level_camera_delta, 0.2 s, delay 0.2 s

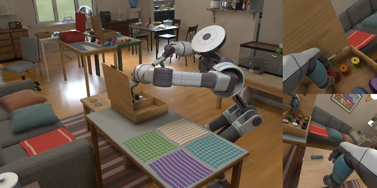R 134 776 2275, 0 100 0, -100 0 -10, 59, tips 21 18 153, 30 97 155, 6 97 155. L -133 828 1768, 1 100 -2, 82 0 58, 22, tips 21 -36 153, 30 -78 154, 6 -79 154. Base. Camera 915, -1 40 92, 100 3 0

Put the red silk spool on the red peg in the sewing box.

R500500500500500500501t500500500i500499500m500500500 L500514500500500500485t501497500i500502499 B500500500
